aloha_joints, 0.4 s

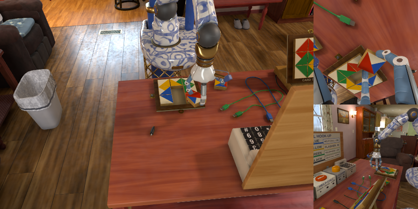R joints -18 30 -10 106 6 44 72, 505 80 855, 0 0 -100, 40 -92 1, 108, tips 0 -112 126, 34 17 148, -33 17 148. Torso joints 477. Base. Camera 1126 -129 1426, -72 4 -69, 10 99 -4
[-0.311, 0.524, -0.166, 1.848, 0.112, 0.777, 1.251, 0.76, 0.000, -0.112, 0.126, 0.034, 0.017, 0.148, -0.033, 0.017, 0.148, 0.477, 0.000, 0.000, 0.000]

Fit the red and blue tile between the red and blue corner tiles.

[-0.298, 0.458, -0.276, 2.040, 0.185, 0.677, 1.480, 0.66, 0.000, -0.111, 0.127, 0.025, 0.015, 0.147, -0.025, 0.016, 0.147, 0.477, 0.000, 0.000, 0.000]
